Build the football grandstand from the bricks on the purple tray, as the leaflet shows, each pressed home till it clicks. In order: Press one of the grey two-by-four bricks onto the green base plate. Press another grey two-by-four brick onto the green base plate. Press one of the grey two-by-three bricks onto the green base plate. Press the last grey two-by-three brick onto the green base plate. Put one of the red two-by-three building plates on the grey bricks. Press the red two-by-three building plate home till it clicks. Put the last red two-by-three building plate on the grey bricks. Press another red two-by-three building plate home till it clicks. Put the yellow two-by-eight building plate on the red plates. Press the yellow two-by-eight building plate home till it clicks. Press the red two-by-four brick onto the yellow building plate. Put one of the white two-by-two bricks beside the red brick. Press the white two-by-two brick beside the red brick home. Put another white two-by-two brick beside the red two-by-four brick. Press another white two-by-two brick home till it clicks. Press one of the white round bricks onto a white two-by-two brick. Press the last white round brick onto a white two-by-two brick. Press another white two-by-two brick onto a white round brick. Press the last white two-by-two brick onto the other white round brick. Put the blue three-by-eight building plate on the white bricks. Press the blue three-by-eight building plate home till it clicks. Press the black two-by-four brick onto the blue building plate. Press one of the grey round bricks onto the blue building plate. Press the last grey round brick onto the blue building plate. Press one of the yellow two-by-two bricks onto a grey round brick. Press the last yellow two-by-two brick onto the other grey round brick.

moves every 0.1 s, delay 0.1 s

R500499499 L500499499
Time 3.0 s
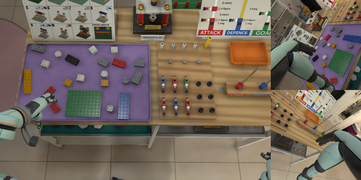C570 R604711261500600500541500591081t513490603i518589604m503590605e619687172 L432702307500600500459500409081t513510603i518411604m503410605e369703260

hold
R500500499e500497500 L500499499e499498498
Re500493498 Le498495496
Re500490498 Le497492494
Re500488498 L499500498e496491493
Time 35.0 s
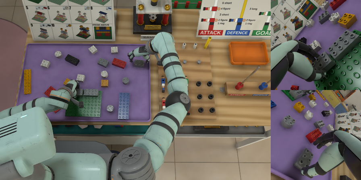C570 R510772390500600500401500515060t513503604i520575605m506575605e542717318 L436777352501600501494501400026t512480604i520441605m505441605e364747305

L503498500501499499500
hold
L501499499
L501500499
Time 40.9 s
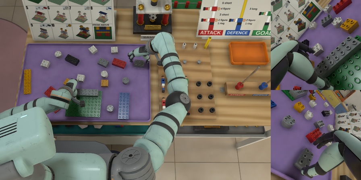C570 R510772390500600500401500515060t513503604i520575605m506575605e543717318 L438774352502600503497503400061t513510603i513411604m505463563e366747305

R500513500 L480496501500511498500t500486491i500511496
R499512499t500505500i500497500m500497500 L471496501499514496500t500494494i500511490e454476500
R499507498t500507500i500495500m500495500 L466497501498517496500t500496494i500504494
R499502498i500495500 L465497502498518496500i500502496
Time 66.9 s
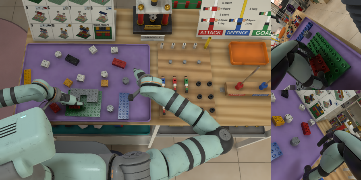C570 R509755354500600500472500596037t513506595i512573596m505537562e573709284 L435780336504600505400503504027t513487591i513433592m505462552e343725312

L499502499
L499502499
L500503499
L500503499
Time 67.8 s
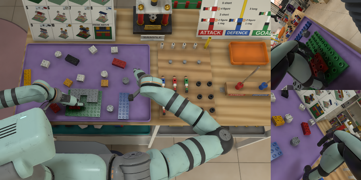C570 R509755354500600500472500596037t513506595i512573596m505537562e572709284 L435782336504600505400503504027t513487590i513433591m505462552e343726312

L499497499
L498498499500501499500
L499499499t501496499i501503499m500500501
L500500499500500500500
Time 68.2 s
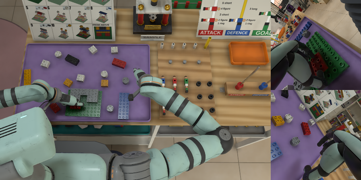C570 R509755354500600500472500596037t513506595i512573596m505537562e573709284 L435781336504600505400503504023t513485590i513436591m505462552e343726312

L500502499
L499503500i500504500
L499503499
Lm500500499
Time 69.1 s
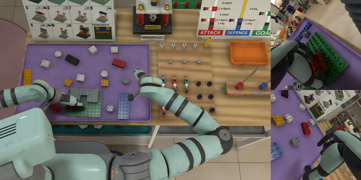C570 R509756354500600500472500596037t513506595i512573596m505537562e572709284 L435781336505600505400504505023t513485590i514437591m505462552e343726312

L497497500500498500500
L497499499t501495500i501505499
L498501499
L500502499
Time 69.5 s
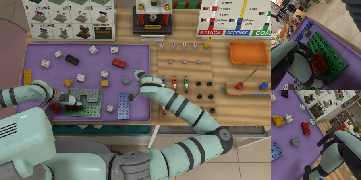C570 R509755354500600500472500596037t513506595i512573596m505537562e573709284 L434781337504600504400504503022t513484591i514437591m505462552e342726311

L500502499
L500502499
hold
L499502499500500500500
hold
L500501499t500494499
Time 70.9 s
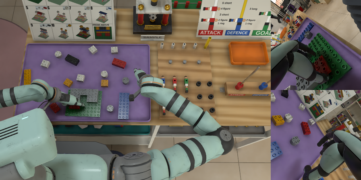C570 R509756354499600500472500596037t513506595i512573596m505537562e572709284 L435779336505600505400504503036t513489606i513419605m505463562e343725312

L498488499t500515496
L499487498t500501500
L499491498500500501500t500494502
L497495499499500502500t499492502
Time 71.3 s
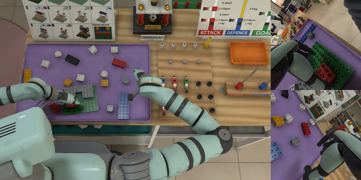C570 R509755354500600500472500596037t513506595i512573596m505537562e572709284 L434775337505600504400505503057t513511602i513419605m505464562e341723313

L495497500499500504500t500494501
L493497500499500505500
L491497499499501506500
L490496499499501507500
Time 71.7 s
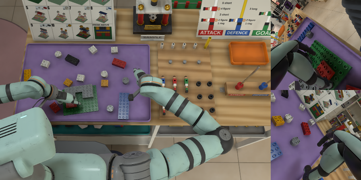C570 R509755354500600500472500596037t513506595i512573596m505537562e573709284 L431774337498600503400498503050t513504604i513419605m505464562e341720314

L490496499499500507500
L490497500499500507500
L491498500499500506500
L494499499499500505500
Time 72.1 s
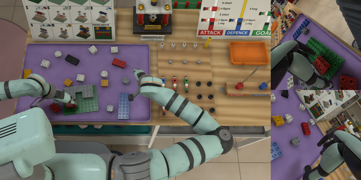C570 R509755354500600500472500596037t513506595i512573596m505537562e573709284 L427773337488599502401488504050t513504604i513419605m505464562e341716316

L496501499499500503500
L497502499499500502500
hold
L499499499
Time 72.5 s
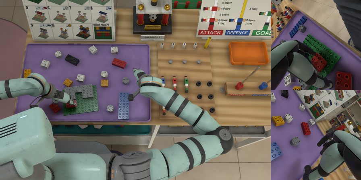C570 R509755354500600500472500596037t513506595i512573596m505537562e573709284 L425774337484599500401484504050t513504604i513419605m505464562e341714318

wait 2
L498497499500499500500
L497496499500498500500
L497497499501496500500
L497498499501495500500
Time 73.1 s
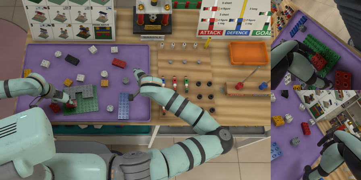C570 R509755354500600500472500596037t513506595i512573596m505537562e573709284 L424773337483599500401483502050t513504604i513419605m505464562e341714317

L496498499500495500500
L496499499500495501500
L496499499500495501500
L496499500500496500500
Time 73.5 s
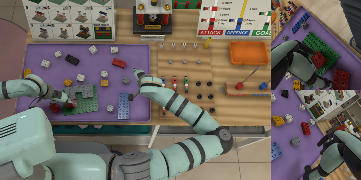C570 R509755354500600500472500596037t513506595i512573596m505537562e573709284 L423773337483598499402483494050t513504604i513419605m505464562e339714316

L496499500500496500500
L497499499500496500500
L498500499501497500500
L498502499501497500500
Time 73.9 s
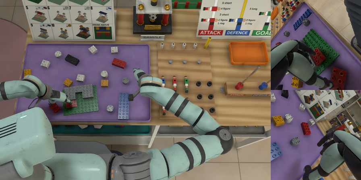C570 R509755354500600500472500596037t513506595i512573596m505537562e573709284 L421773337483598498402482488050t513504604i513419605m505464562e338713315

L498503499
L499503499
L500504499
L500504499
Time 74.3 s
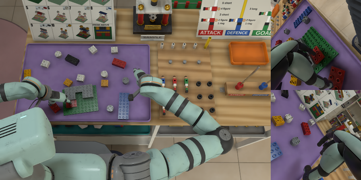C570 R509755354500600500472500596037t513506595i512573596m505537562e573709284 L421775337483598498403482485050t513504604i513419605m505464562e337714314

L500504499
L499505499
L499506499
L499507500
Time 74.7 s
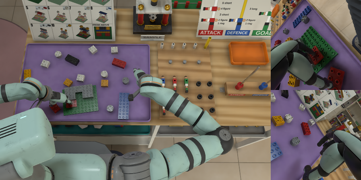C570 R509755354500600500472500596037t513506595i512573596m505537562e572709284 L421777337483599498402483485050t513504604i512419605m505464562e338716314

R499499500 L498508500i501499501
hold
Li501498500
hold
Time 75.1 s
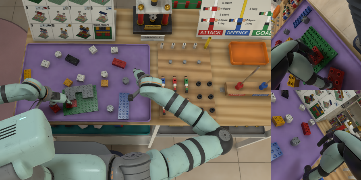C570 R509755354500600500472500596037t513506595i512573596m505537562e572709284 L421777337485599498402485485049t513504604i512420606m505464562e337716313

L499505499i502497499
L499502499500500502500
L499498499500500501500i502497500
L500489499500500501500i501497500
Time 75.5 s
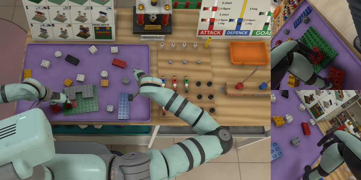C570 R509756354500600500472500596037t513506595i512573596m505537562e572709284 L421777337485599498402485485049t513504604i512420605m505464562e337716313

L500481498i501497500
L500485498i499500500
Li499502500
hold
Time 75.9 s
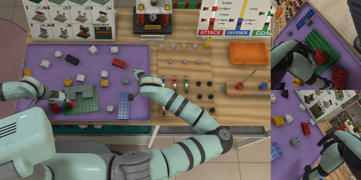C570 R509755354500600500472500596037t513506595i512573596m505537562e572709284 L421772337485599499402485485051t513504604i514416605m505464562e336713314

hold
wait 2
L499498499500498499500t500497498i500505495
L499497499500495499500t500494494i500505494
L498497499500490499500i500504494
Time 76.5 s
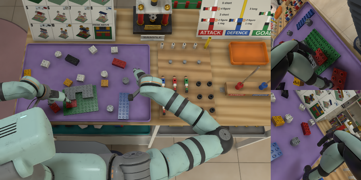C570 R509755354500600500472500596037t513506595i512573596m505537562e572709284 L421772337485599498402485484048t513503604i513420605m505464562e336713314

L497498499499486499500t500496494i500503494
L497498499499484498500t500497498i500501500
L497498498499482498500t500495499i500505499m500500499
L496499498499482498500t499499499i500500499m500500501e496509491
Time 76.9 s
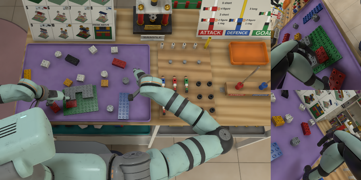C570 R509755354500600500472500596037t513506595i512573596m505537562e572709284 L420771337487599495406486468039t513496598i513426598m505464562e334714312

L496499499500482498500t499497499i500503499m500500499e497510491
L497499499500482498500t500495499i500504499m500500497e498509492
L497499498500482498500m500500497
L497499498500482498500m500500497
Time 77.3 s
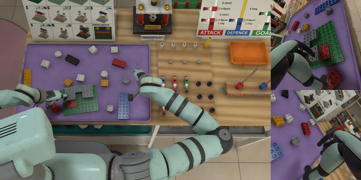C570 R509755354500600500472500596037t513506595i512573596m505537562e572709284 L419771336493599490420489441033t513492597i513429597m505464561e332717308

L496499499500482499500t500504500i500496500m500500503
L496499499500483499500t500502500i500499499m500500502
L497500498501483498500t500499500i500502499m500500498
L497500498501482498500m500500497
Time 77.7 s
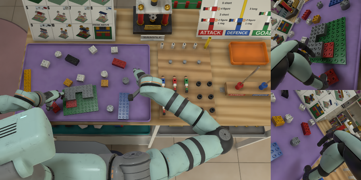C570 R509755354500600500472500596037t513506595i512573596m505537562e572709284 L418771336498599489439490421032t513492596i513429597m505464561e332721304

L497499498500482498500t500503498i500496499m500500502
L497499498501482498500
L497500498501482498500
L497500498501482499500
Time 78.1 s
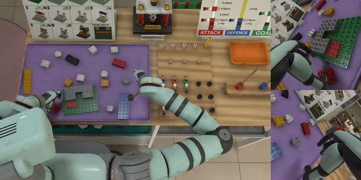C570 R509755354500600500472500596037t513506595i512573596m505537562e572709284 L417771336505599490464493407033t513492595i513429596m505464561e333726301

L496500498501482499500
L497500498501482499500
L497500498502482499500
L497500498502482499500
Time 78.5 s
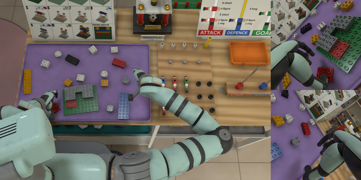C570 R509755354500600500472500596037t513506595i512573596m505537562e572709284 L415772335509599493491494401036t513494594i513427595m505464562e336733298

L497500498501483499500
L497500498502483499500
L497500498502482499500
L497500498502482499500e517519489
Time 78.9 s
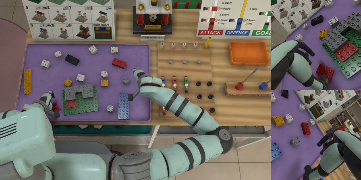C570 R509755354500600500472500596037t513506595i512573596m505537562e572709284 L414772335513599499518496402036t513494594i513427595m505464562e341741294

L497500498502482500500
L497501497502482500500
L498501497502482500500
L498501498502483500500e532525473
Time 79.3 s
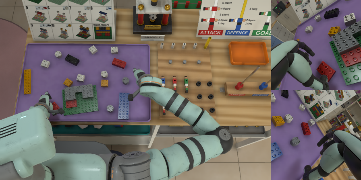C570 R509755354500600500472500596037t513506595i512573596m505537562e572709284 L413773335514599505545498411036t513494594i513427595m505464562e350750288

L498501498502485500500e532522471
L498501498502489500500
L499501498501493500500e515508488
hold
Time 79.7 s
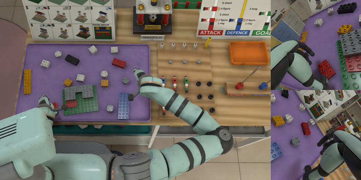C570 R509755354500600500472500596037t513506595i512573596m505537562e572709284 L412774334513599510564500423036t513494594i513427595m505464562e362759277

L499499500501499501500
hold
L499499499500500500500
L499500499
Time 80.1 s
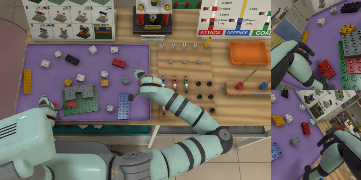C570 R509756354500600500472500596037t513506595i512573596m505537562e572709284 L412774334512599511566501425036t513494594i513427595m505464562e364760275

L499505499e498500498
L499512500500500499500e496500496
L499517500e494499495
L499518499e494499495
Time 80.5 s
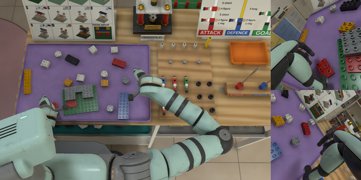C570 R509756354500600500472500596037t513506595i512573596m505537562e572709284 L412777334512599511566500425036t513494594i513427595m505464562e363760274

L499514499
L499510499
L499505499
hold
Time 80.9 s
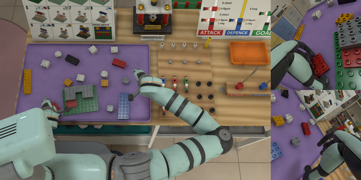C570 R509755354500600500472500596037t513506595i512573596m505537562e572709284 L412784334512599511566500425036t513494594i513427595m505464562e361759273

Lt500495497i500505496
hold
Li500505497
Lt500496498i500504499
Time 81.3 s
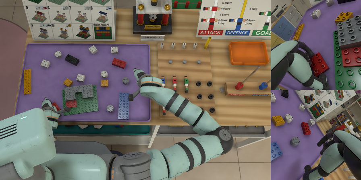C570 R509756354500600500472500596037t513506595i512573596m505537562e572709284 L412784334513599511566500425033t513492593i513429593m505464562e360759273

Lt500498499i500505500
L500498499t500496499i500502499
Lt500495499i501503499m500500498
Lm500500497
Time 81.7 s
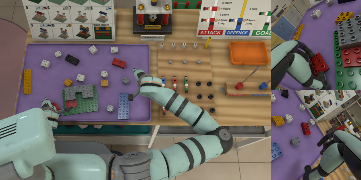C570 R509755354500600500472500596037t513506595i512573596m505537562e572709284 L412785334513599511566500425027t513488590i513433591m505464562e360759273

Li500504500
Lm500500497
Lt500495499i500505499m500500497
hold
Lm500500497
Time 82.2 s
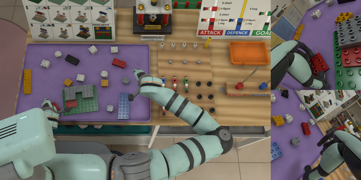C570 R509755354500600500472500596037t513506595i512573596m505537562e572709284 L412784334512599511566500425026t513487591i513433591m505464558e360759273

Ri500501501
Rt500497504i501505505m499500508
Rt501492508i503511508m499508527 Lm500500498
Rt500487508i505517506m499533540
Rt499488504i505510503m501550533
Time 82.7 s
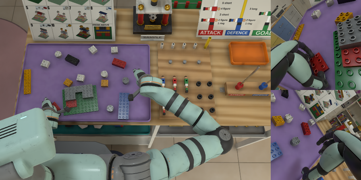C570 R509755354500600500472500596043t513502599i513579601m504537572e572709284 L412784334513599511566500425026t513487591i513433591m505463555e360759273

Rt501492501i505503501m501545516 Lm500499499
Rt500496500i503499501
Ri502498501m501510499
Ri501500500m500503500
